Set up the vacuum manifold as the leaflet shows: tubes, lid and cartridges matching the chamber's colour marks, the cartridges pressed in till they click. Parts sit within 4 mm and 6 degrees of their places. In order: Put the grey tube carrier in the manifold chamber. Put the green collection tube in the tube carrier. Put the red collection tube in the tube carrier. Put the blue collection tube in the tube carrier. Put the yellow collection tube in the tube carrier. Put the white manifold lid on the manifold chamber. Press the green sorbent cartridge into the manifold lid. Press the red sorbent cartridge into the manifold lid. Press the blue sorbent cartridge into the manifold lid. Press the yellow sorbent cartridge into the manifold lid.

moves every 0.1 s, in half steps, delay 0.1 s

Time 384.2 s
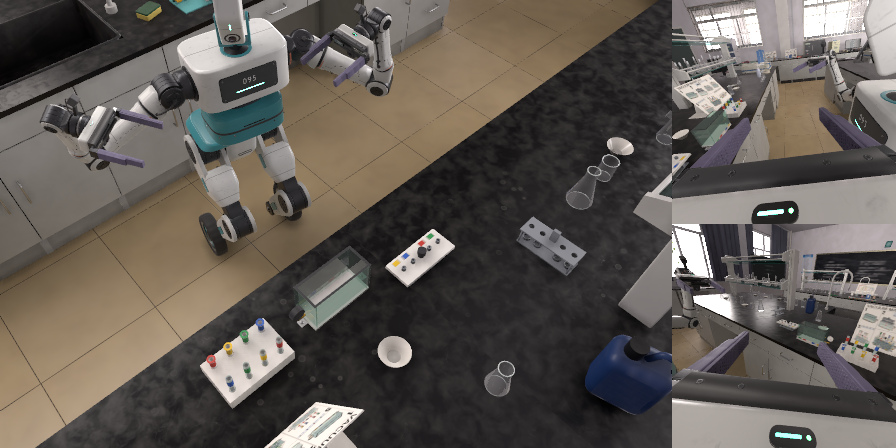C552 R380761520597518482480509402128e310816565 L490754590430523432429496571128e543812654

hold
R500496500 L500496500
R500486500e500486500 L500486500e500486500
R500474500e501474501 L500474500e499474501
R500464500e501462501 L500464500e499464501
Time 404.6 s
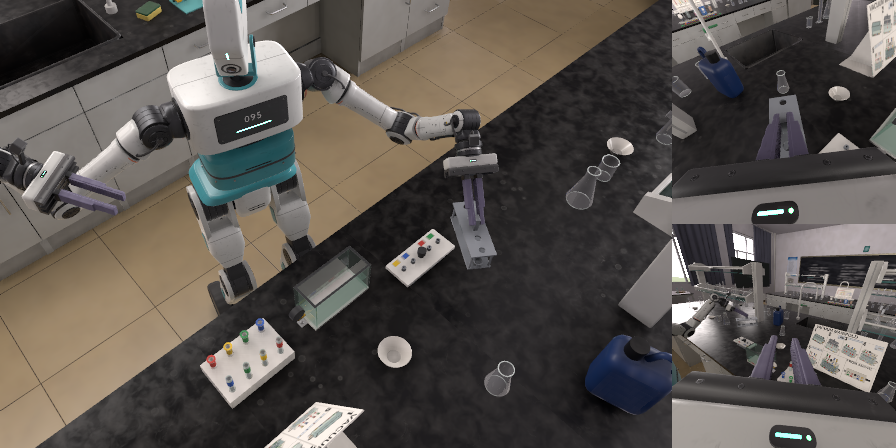C552 R388724436595518476474509404026e322779486 L590778464507558419400500491011e554788567

L387502472500534500500e487512482
L390500472500532500500e489510477
L391500473499532501500e487508473
L391498473499532501500e487508470
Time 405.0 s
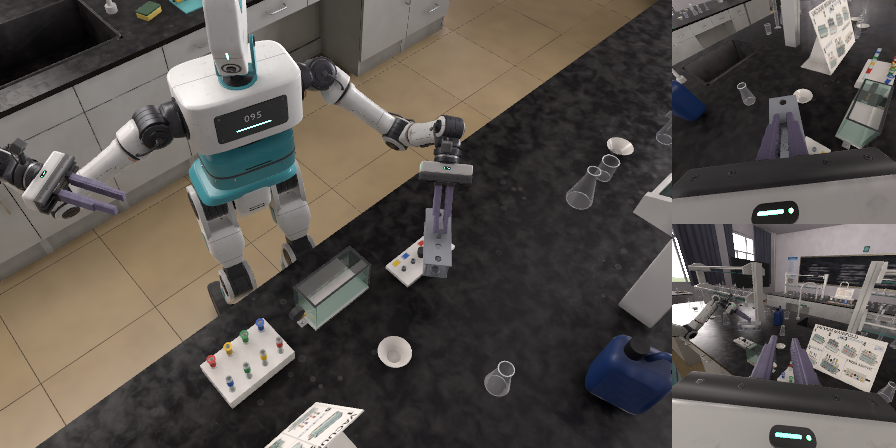C552 R388724436595517476474509404026e322779486 L566778458488558419401500516011e552790563

L391498473500532500500e487506465
L390500475500532500500e484504462
L390500475499532501500e483502460
L391500476500532500500e482502456
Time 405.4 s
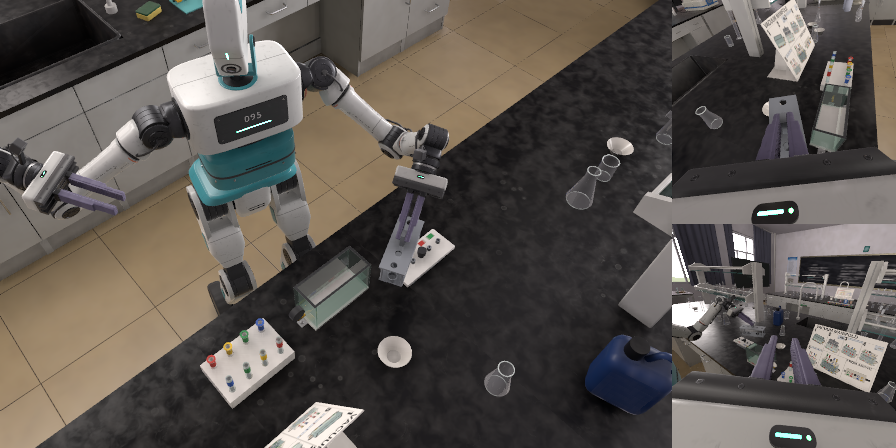C552 R388723436595517476474509404026e322779486 L541778452468558425408500539011e549792555

L394498476500532500500e479500453
L393498475499532501500e476498451
L394500476499532501500e473496451
L397502479500530500500e472496452
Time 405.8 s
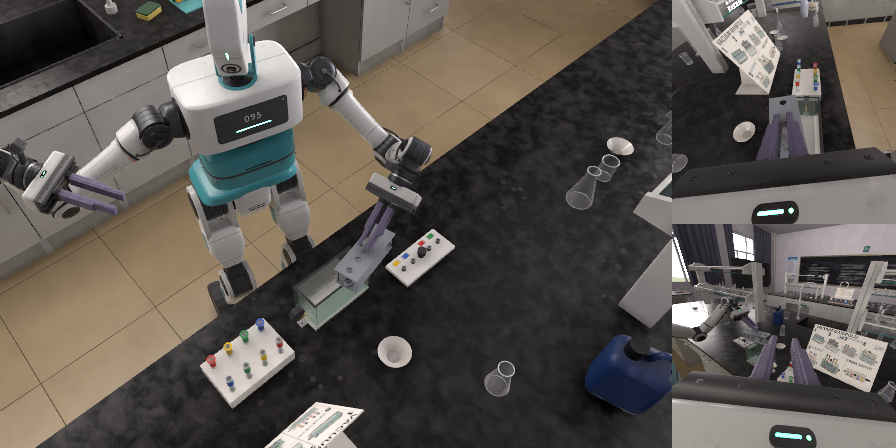C552 R388724436595518476474509404026e322779486 L517778446450558435421500561011e544792545

L407506480500528500500e472496458
L436516487500520500500e477504475
L467522493500510500500
L487516499
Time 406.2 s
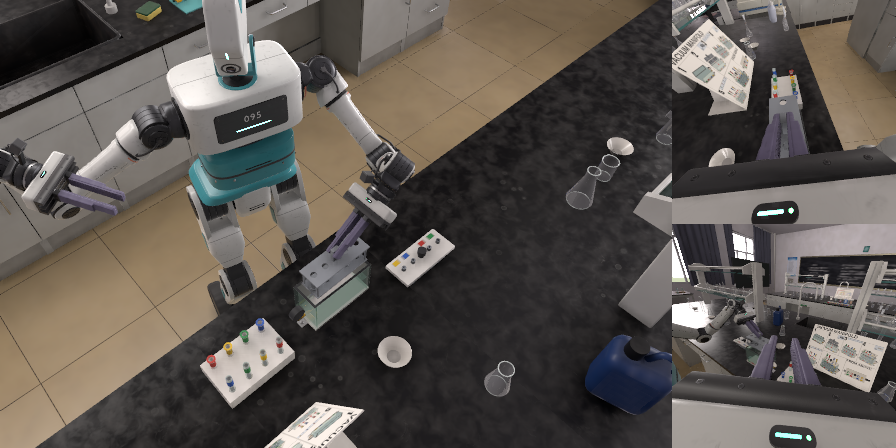C552 R388724436595517476474509404026e322779486 L500781442440558445433500574011e538791536

hold
hold
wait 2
L503508500
L503516500501500501500
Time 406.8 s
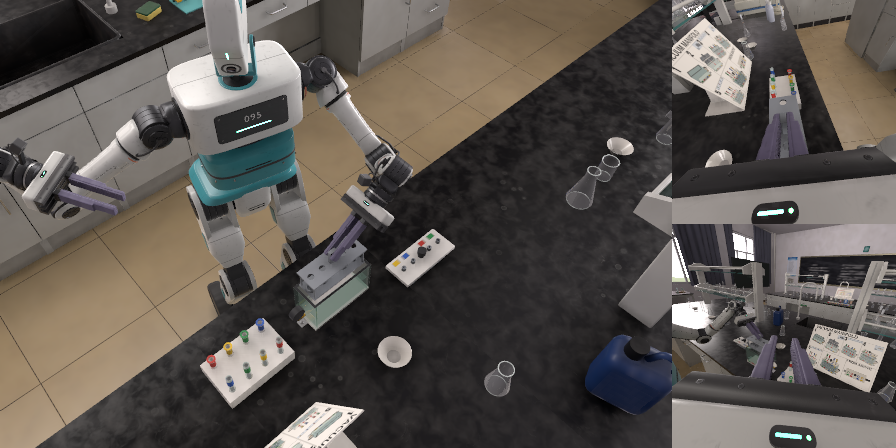C552 R388723436595517476474509404026e322779486 L499782442439558445433500574011e537792536

L503522500
L500526500
L500536500
L500546500
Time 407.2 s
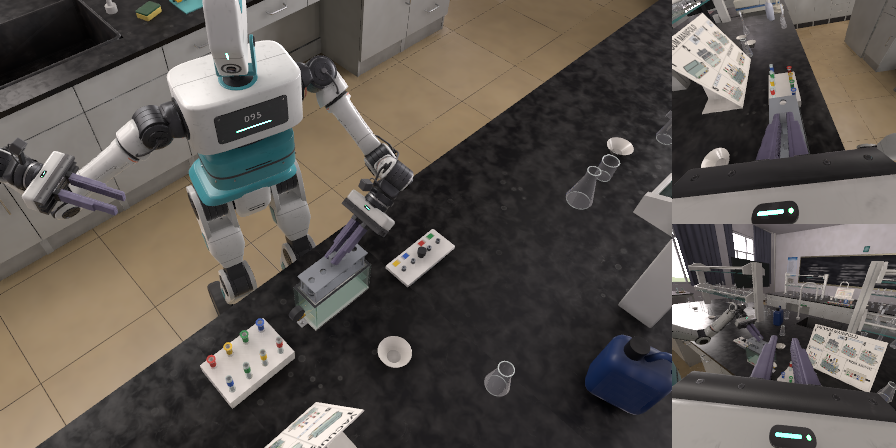C552 R388723436595517476474509404026e322779486 L499787442439558446433499574011e537794538

L500556500
L499560501
L499562501e483528523
L500562500
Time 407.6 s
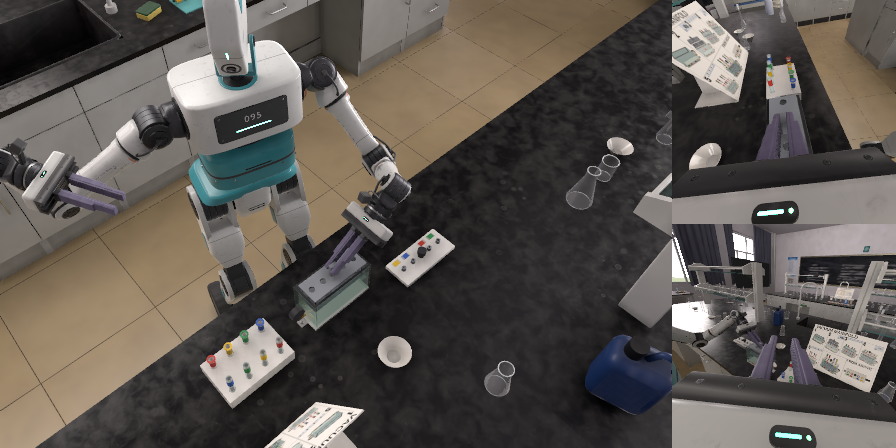C552 R388723436595517476474509404026e322779486 L499799442439558446433499574011e535799543

L500552500
L501540501
L500526500
L500520500
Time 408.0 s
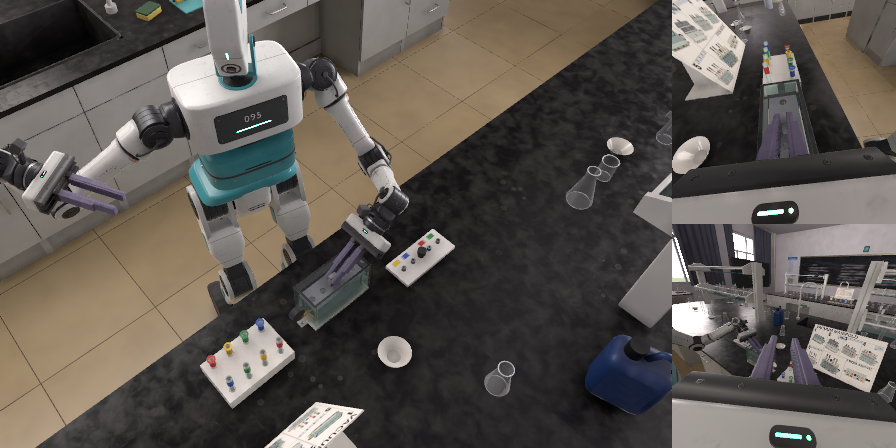C552 R388723436595517476474509404026e322779486 L499811442439558446433499574011e532804547

L500510500
hold
hold
hold
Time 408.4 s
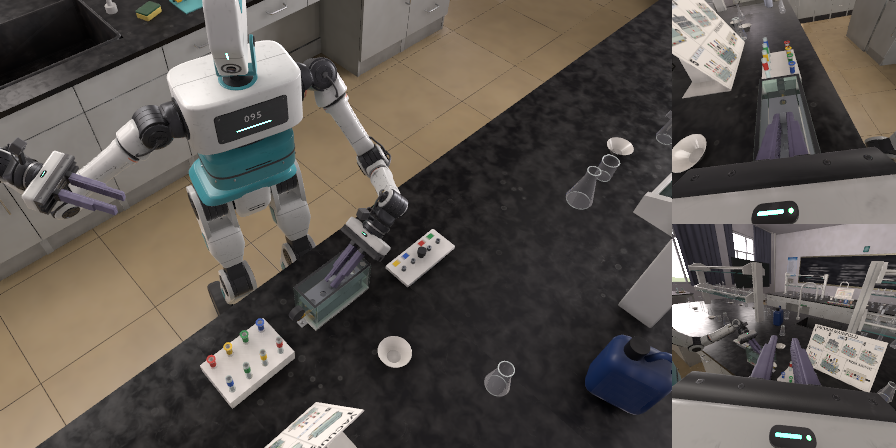C552 R388723436595517476474509404026e322779486 L499813442439558445433500574011e532804547

hold
L500502500500500500517
hold
hold
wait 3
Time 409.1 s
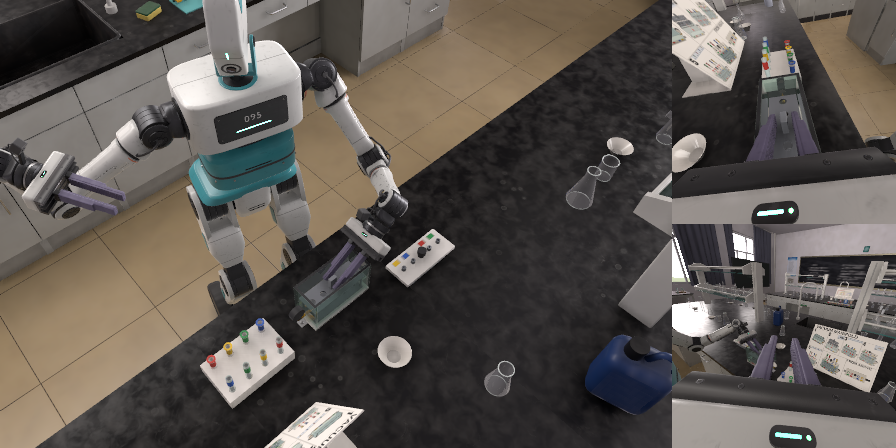C552 R388724436595517476474509404026e322779486 L499813442439558446433500574028e532804548

L500488500
L501468501
L507448504
L513432510
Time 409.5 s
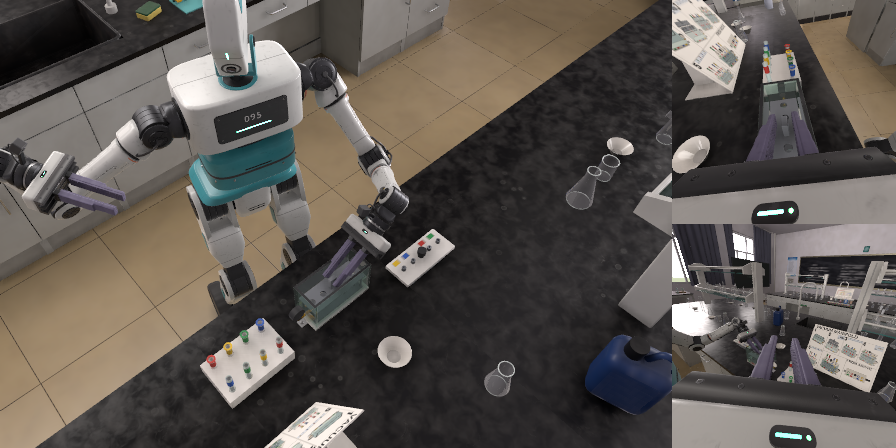C552 R388723436595517476474509404026e322779486 L499809443439558445433500574028e533803547

L533436521500498500500e521482499
L559460537500492500500e523492525
L576478548500488500500e528498548
L583488552500486500500e530500558
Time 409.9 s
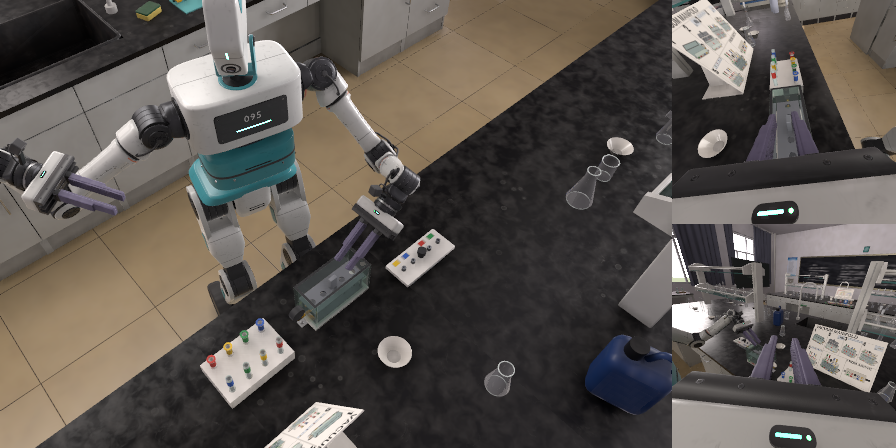C552 R388723436595517476474509404026e322779486 L509797449442558443430500571028e538800548

L585492554501486501500e527498558
L585492554501488501500e525496557
L585494554500488500500e521494555
L586494552500486500500
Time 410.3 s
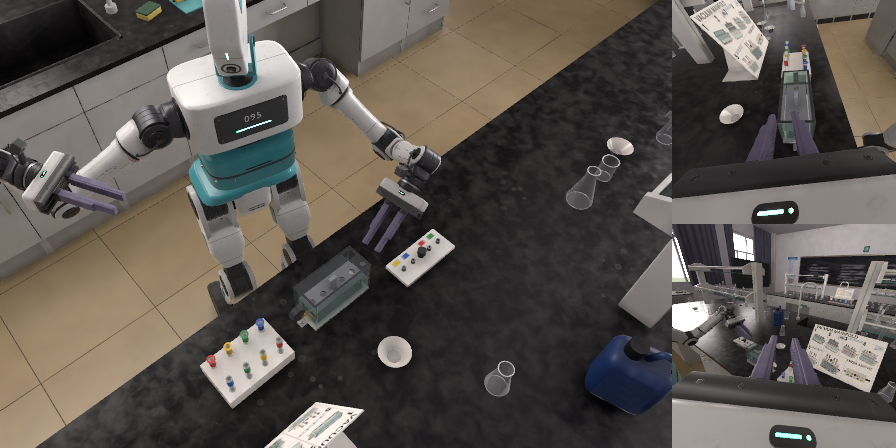C552 R388724436595517476474509404026e322779486 L528795461448557437423500563028e544799561

L586492552500486500500
L586492552500488500500
L586492552500488500500e514488542
L585494554500486500500e510488538
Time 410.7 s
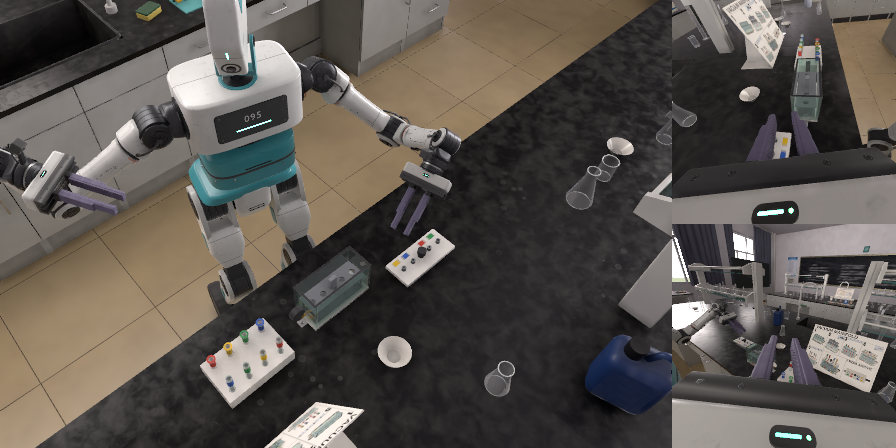C552 R388723436595517476474509404026e322779486 L548793473455557431417500555028e548797573

L582494551501486499500e511486537
L579492548501488499500e511484531
L566494541500490500500
L548496531500492500500
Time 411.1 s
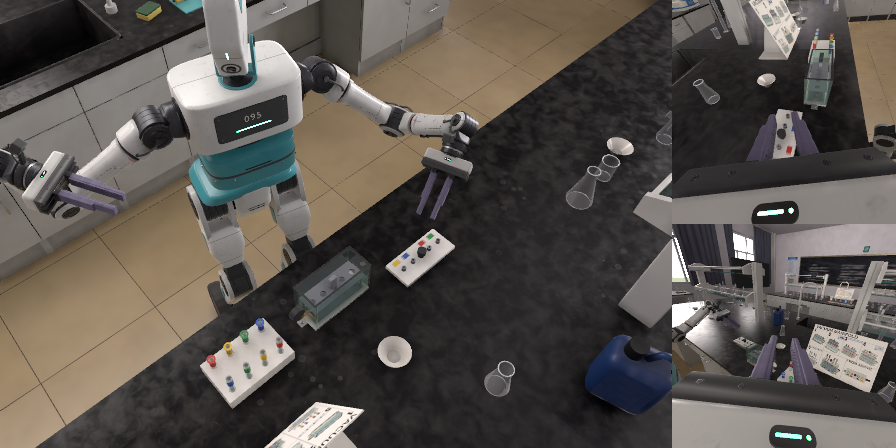C552 R388723436595517476474509404026e322779486 L566792484462557427411500547028e550794581

L528498517
L511500506
hold
hold
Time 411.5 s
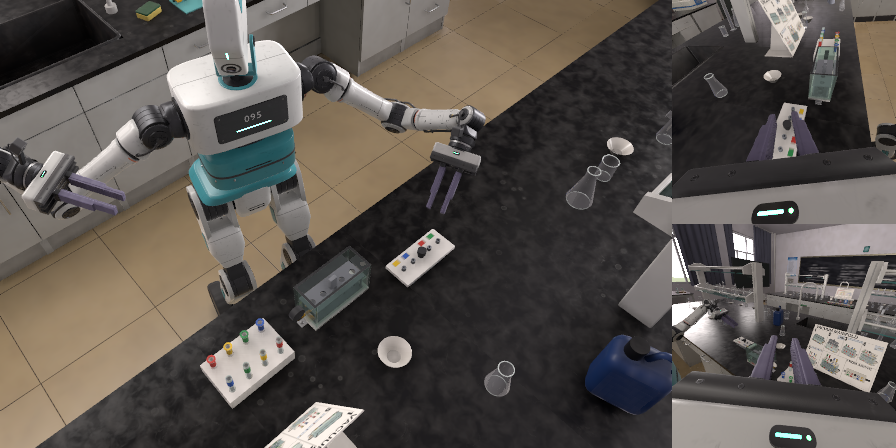C552 R388723436595517476474509404026e322779486 L571791487463557426410500544028e551792584

hold
L500500500
R503500497
R506502492501498499500
R510504487e506502492
R514506483501498499500e508502486
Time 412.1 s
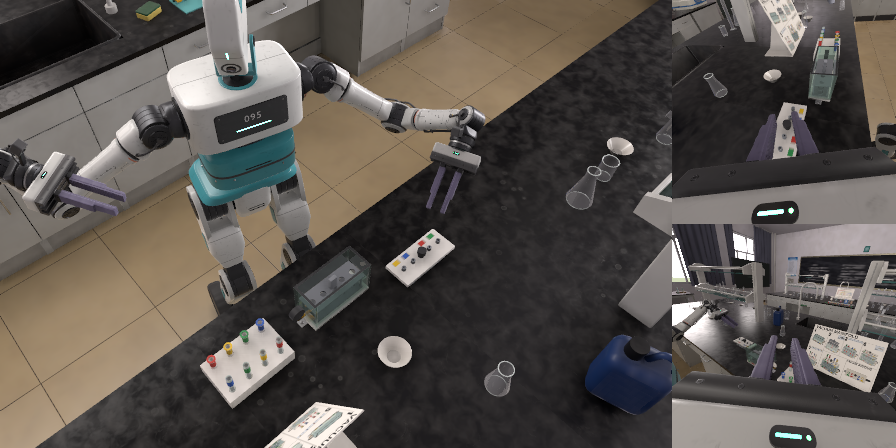C552 R389724435596517476474510404026e322779486 L571791487464557426410500544028e551792584

R518506479503498497500e508500486
R523508475504496499500e510500484
R527512470504496499500e511498480
R533514465504496499500e513500479
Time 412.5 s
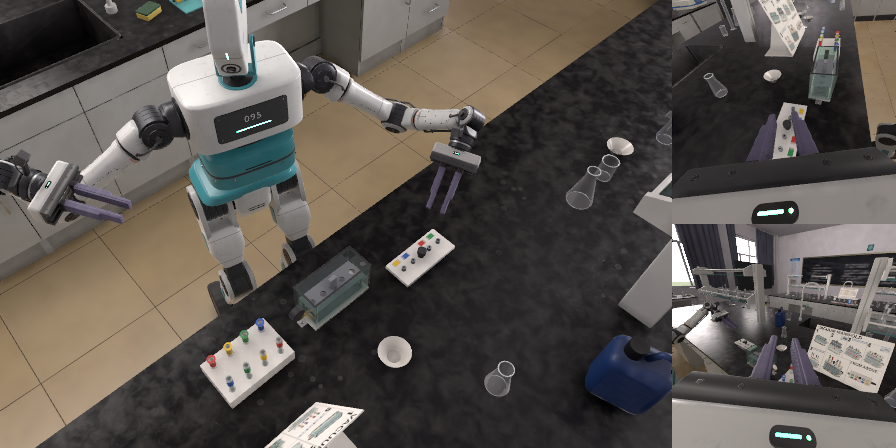C552 R393725431596517479477512403026e324779483 L571791487464557426410500544028e552792584

R538516465504496499500e514498477
R542520463504496501500e516496476
R547524459504496501500e518496473
R551526458504496501500e518496473
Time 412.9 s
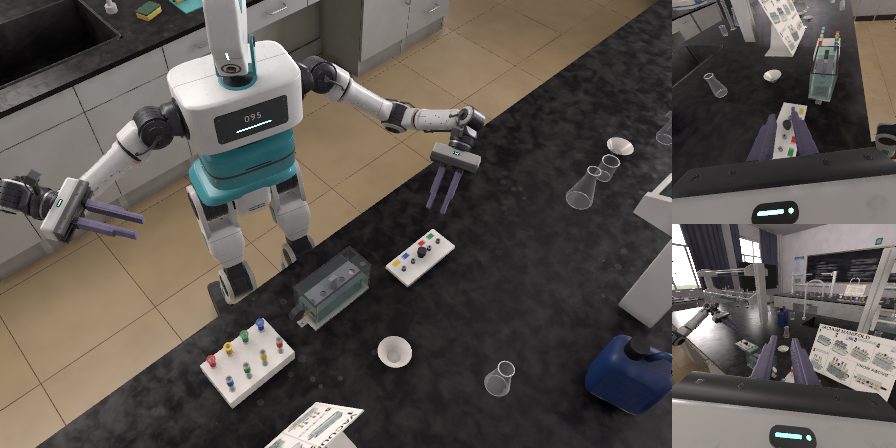C552 R401729423597517483481515403026e327778477 L571791487464557426410500544028e552792584

R554530458504496504500e518494473
R555534459503498506500e520490472
R557538460501498507500e520490475
R559542460501498510500
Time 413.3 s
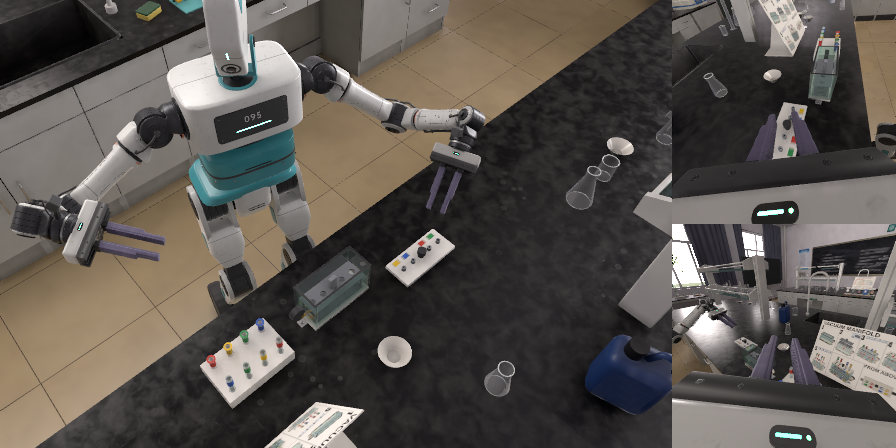C552 R413736414597521487484518403026e331776471 L571791487464557426410500544028e552792584

R558546462503498511500
R555548465500500511500e517484475
R552550465499500513500e513480479
R547552465497502514500e513478479
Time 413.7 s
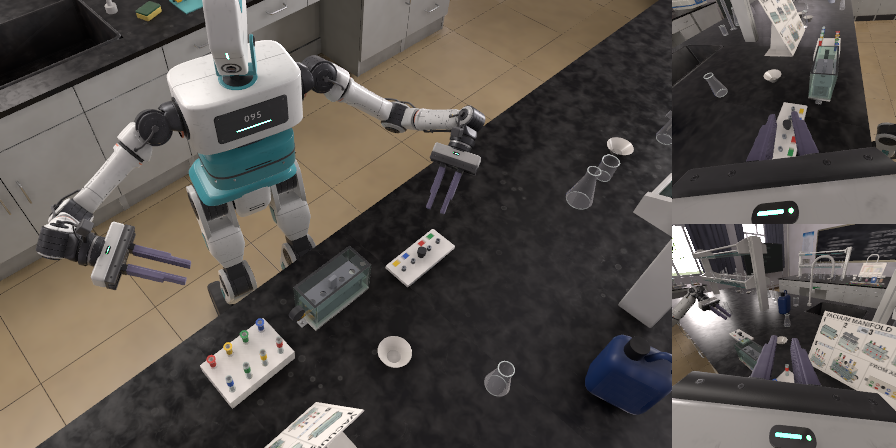C552 R426746405595529490484518403026e336773465 L571791487464557426410500544028e551792584

R541554467497502517500e514480480
R535554470497502517500e513480482
R530552470496502516500e511478483
R523552472494502517500e508478486
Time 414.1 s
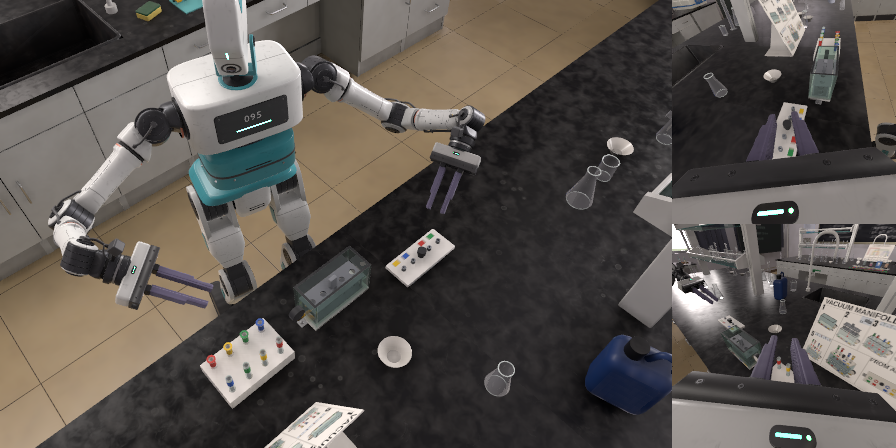C552 R436758398591541489482514403026e339768460 L571791487464557426410500544028e551792584

R517550472494502517500e507476487
R511544475494502514500e507482490
R506540477494502514500e506484492
R504536479494502514500e504484493
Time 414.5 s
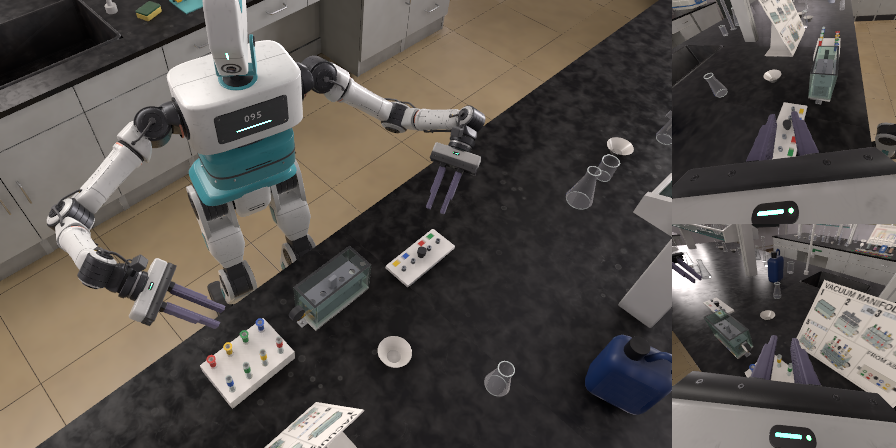C552 R440769392585551487480508402026e341764457 L571791487464557426410500544028e552792584

R501532482494504511500e503486494
R499526484496502510500e501486496
R499520487497502508500e503492497
R499514490497502506500e503496497
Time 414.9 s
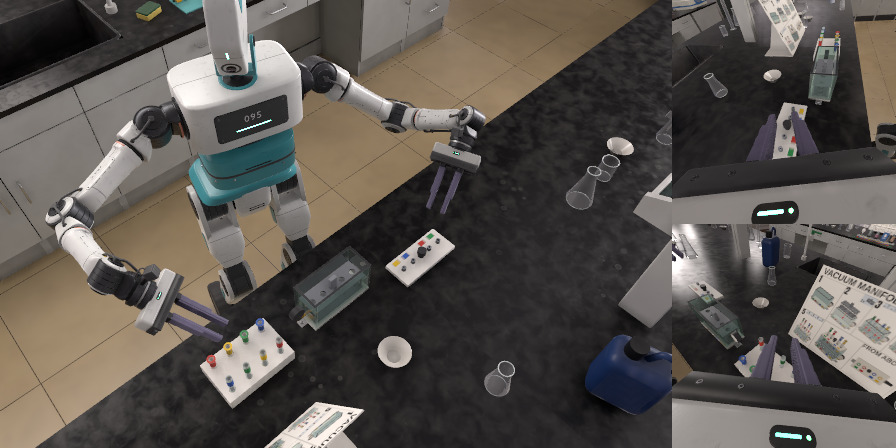C552 R440776388580558483478502402026e342760455 L571791487464557426410500544028e552792584

R499510496e500492497
R497504497499500501500e499494499
Re501500499
hold
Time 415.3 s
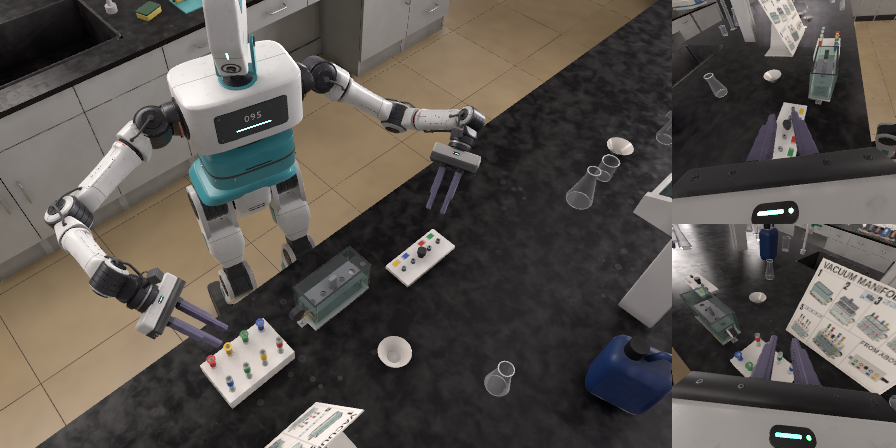C552 R440778386578560482478500403026e342759455 L571791487464557426410500544028e552792584

hold
R503502500
R508516497
R516534496
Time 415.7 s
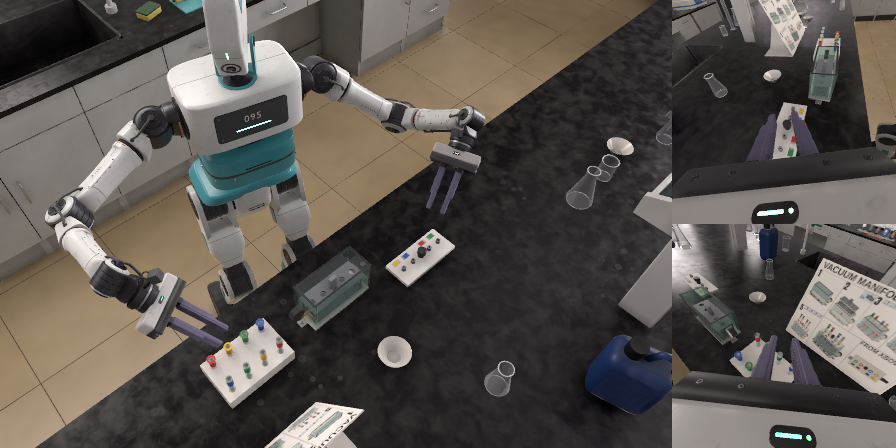C552 R440779386578560482478500403026e343759455 L571791487464557426410500544028e552792584

R525552494
R531566491
R533572493
R527570493501502501500
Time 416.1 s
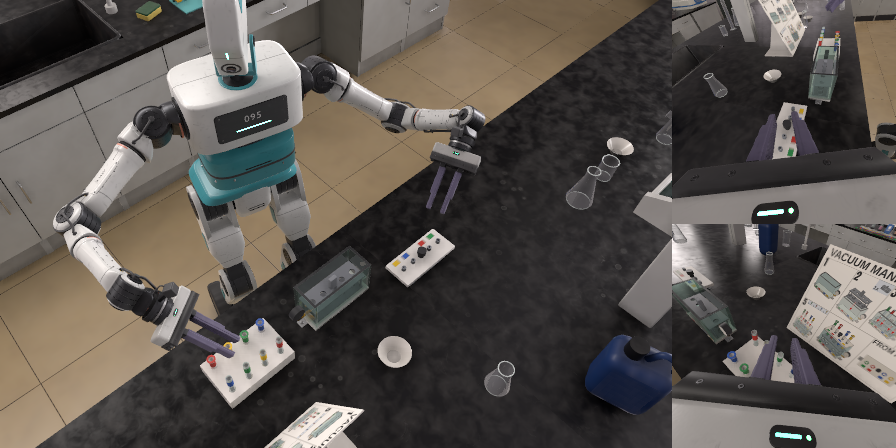C552 R446791385578560482478500402026e346764454 L571791487464557426410500544028e551792584

R518562496
R513554499
R507550499
R504550499
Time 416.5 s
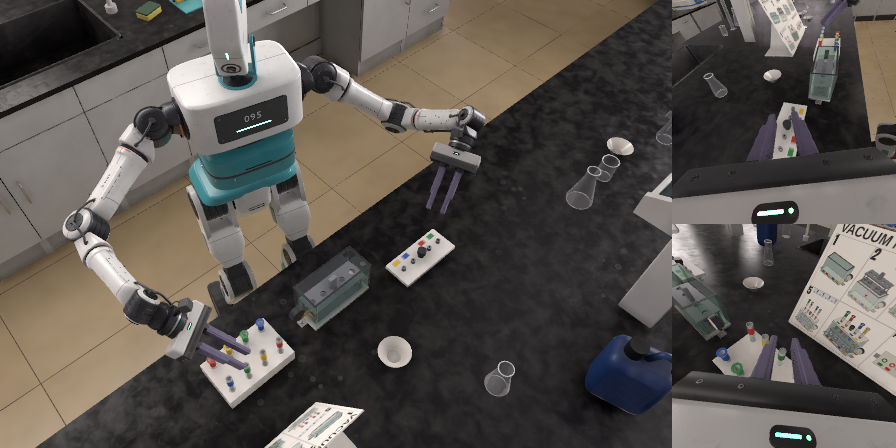C552 R450805384578561482477500403026e350769454 L571791487464557426410500544028e552792584

R503544500
R503534500
R501518499
R500506500
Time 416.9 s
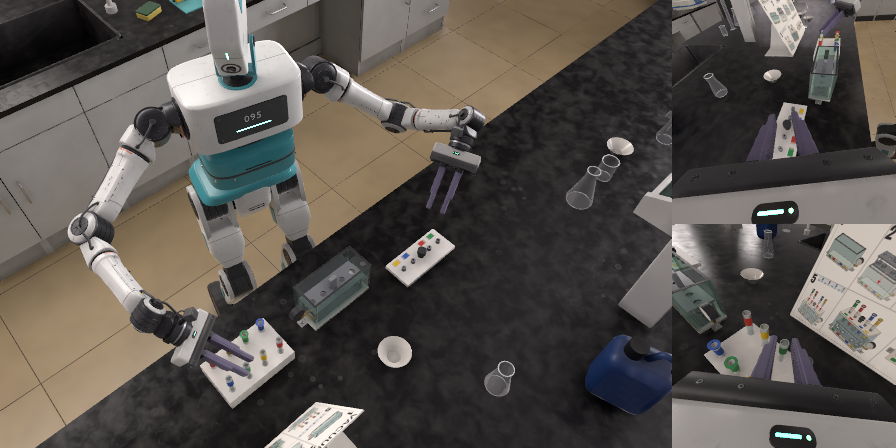C552 R451813384577561482477500403026e351773454 L571791487464557426410500544028e552792584

hold
hold
hold
R500500500500500500474
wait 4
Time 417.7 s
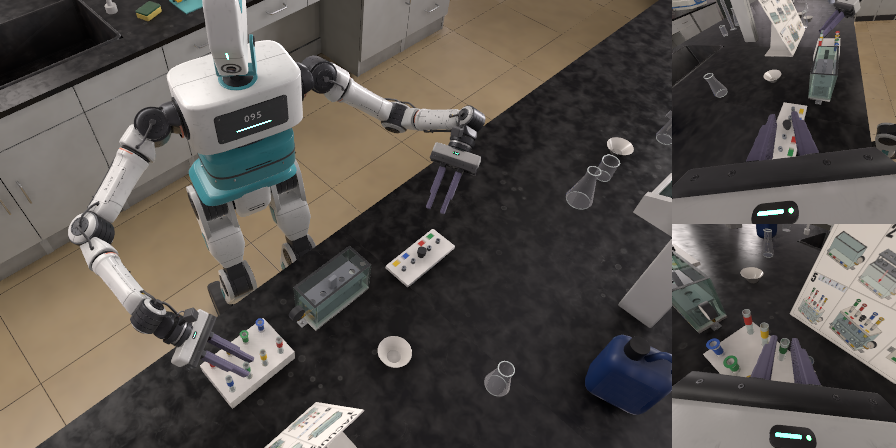C552 R451814384577561482477500403021e351773455 L571791487464557426410500544028e552792584

hold
R500486500
R500464500
R500438500
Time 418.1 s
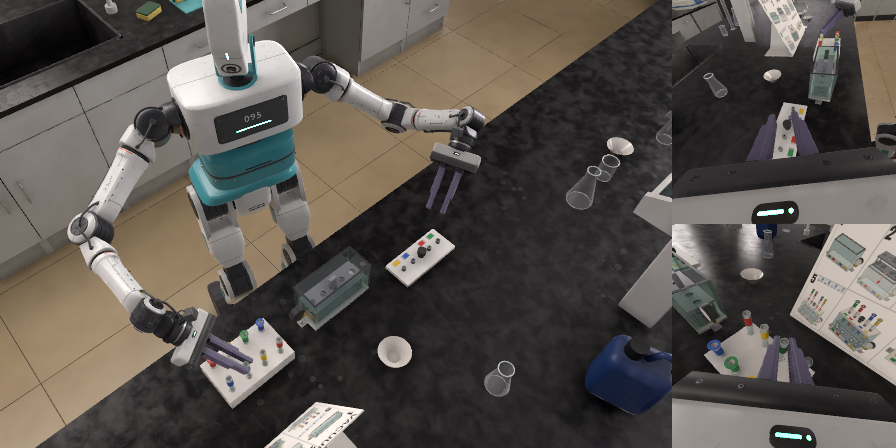C552 R451811384577561482477500403015e351773454 L571791487464557426410500544028e552792584

R500414500
R507400507
R518400518
R534414534500490500500
